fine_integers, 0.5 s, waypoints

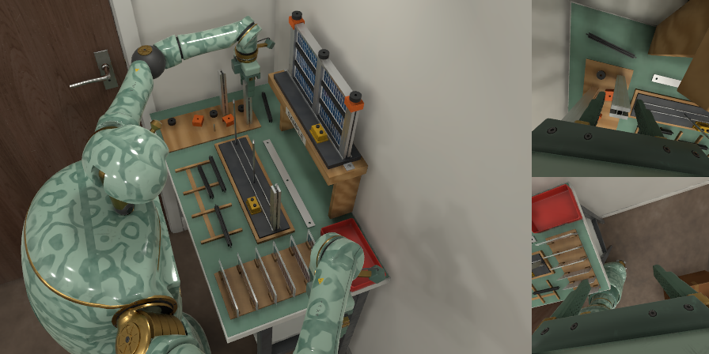R 438 -257 267, 1 0 -100, 0 -100 0, 110. L 517 547 159, 0 1 -100, 5 -100 -1, 52. Base. Camera 176 -625 1259, 20 58 -79, 95 -32 1
43829,-25706,26745,-31401,-8,-132,11000,51694,54715,15949,-31353,-826,42,5183,0,0,0

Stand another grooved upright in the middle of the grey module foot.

43818,-25702,26746,-31401,-8,-131,11000,51694,54681,15979,-31356,-816,35,1883,-9,-2,0
